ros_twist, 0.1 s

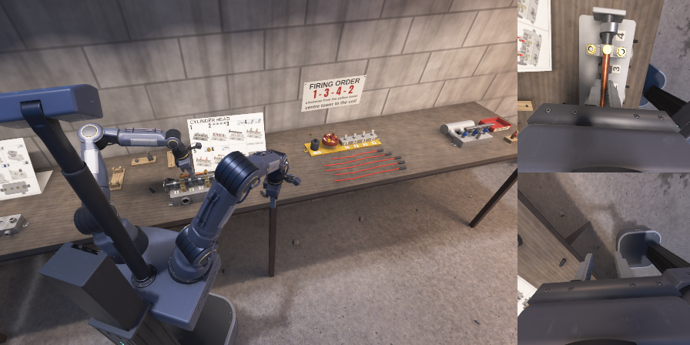R 381 -387 185, 0 0 -100, -100 -1 0, 40. L 478 51 144, 9 -17 -98, -87 -50 0, 11. Base. Camera -348 -550 1037, 70 22 -68, 28 -96 -2

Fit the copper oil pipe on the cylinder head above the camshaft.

right_twist: {linear: {x: 0.003, y: 0.000, z: -0.001}, angular: {x: 0.00, y: 0.00, z: 0.00}}
right_gripper: {position: 0.040}
left_twist: {linear: {x: 0.003, y: -0.001, z: 0.039}, angular: {x: 0.00, y: 0.00, z: 0.00}}
left_gripper: {position: 0.000}
cmd_vel: {linear: {x: 0.000, y: 0.000}, angular: {z: 0.00}}
